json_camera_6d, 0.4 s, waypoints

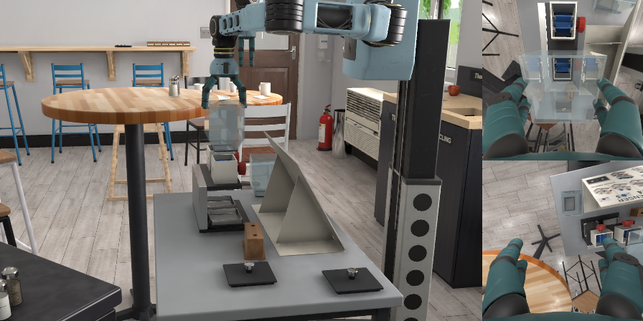R 18 -350 1888, -1 97 26, -1 26 -97, 112, tips 19 -66 131, 19 66 131, -19 66 131, -19 -66 131. L -51 -172 1597, -1 97 25, 99 -4 17, 100, tips 18 58 132, 19 -58 132, -19 -58 132, -19 58 132. Base. Camera 633, 1 -97 -26
{"right": {"position": [0.018, -0.350, 1.888], "rotation": [1.000, 0.011, -0.007, -0.010, 0.258, -0.966], "gripper": 0.112, "thumb": [0.019, -0.066, 0.131], "index": [0.019, 0.066, 0.131], "middle": [-0.019, 0.066, 0.131], "ring": [-0.019, -0.066, 0.131]}, "left": {"position": [-0.051, -0.172, 1.597], "rotation": [-0.172, -0.249, 0.953, 0.985, -0.037, 0.168], "gripper": 0.100, "thumb": [0.018, 0.058, 0.132], "index": [0.019, -0.058, 0.132], "middle": [-0.019, -0.058, 0.132], "ring": [-0.019, 0.058, 0.132]}, "base": [0.000, 0.000, 0.000]}

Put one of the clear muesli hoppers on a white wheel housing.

{"right": {"position": [0.018, -0.350, 1.888], "rotation": [1.000, 0.011, -0.007, -0.010, 0.259, -0.966], "gripper": 0.112, "thumb": [0.019, -0.065, 0.131], "index": [0.019, 0.067, 0.131], "middle": [-0.019, 0.066, 0.131], "ring": [-0.019, -0.066, 0.131]}, "left": {"position": [-0.050, -0.168, 1.598], "rotation": [-0.171, -0.252, 0.952, 0.985, -0.038, 0.167], "gripper": 0.085, "thumb": [0.018, 0.019, 0.132], "index": [0.019, 0.002, 0.126], "middle": [-0.019, 0.001, 0.127], "ring": [-0.019, -0.001, 0.126]}, "base": [0.000, 0.000, 0.000]}
